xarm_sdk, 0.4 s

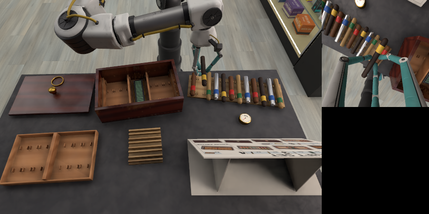R 415 -133 971, 8 11 -99, -59 -80 -14, 21, tips 0 -19 199, 14 8 199, -14 8 199. Base. Camera 775 -543 1541, -45 27 -85, 54 84 -2
arm.set_servo_cartesian([415.0, -133.3, 971.1, -172.1, -0.1, -36.4])
arm.set_gripper_position(103)
arm.move_thumb(0.0, -18.6, 199.2)
arm.move_index(14.2, 8.5, 199.0)
arm.move_middle(-13.6, 8.4, 198.8)
base.move(0.0, 0.0, 0.0)

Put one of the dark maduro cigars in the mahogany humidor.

arm.set_servo_cartesian([381.3, -220.3, 992.1, -159.5, 0.2, -27.3])
arm.set_gripper_position(31)
arm.move_thumb(0.0, -15.5, 198.1)
arm.move_index(11.2, 6.5, 198.0)
arm.move_middle(-10.5, 6.4, 197.8)
base.move(-0.1, 0.0, 0.0)
